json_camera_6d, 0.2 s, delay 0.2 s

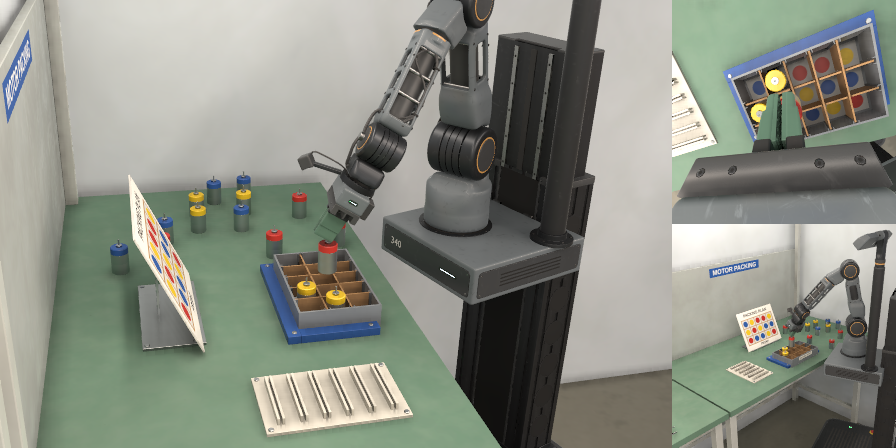R -19 13 1501, -53 79 30, -7 -40 91, 2. Base. Camera 770, 3 -92 -40
{"arm": {"position": [-0.019, 0.013, 1.501], "rotation": [-0.846, -0.460, -0.271, -0.075, -0.400, 0.913], "gripper": 0.002}, "base": [0.000, 0.000, 0.000]}

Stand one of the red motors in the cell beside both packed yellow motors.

{"arm": {"position": [-0.012, 0.039, 1.501], "rotation": [-0.847, -0.457, -0.270, -0.075, -0.400, 0.913], "gripper": 0.000}, "base": [0.000, 0.000, 0.000]}
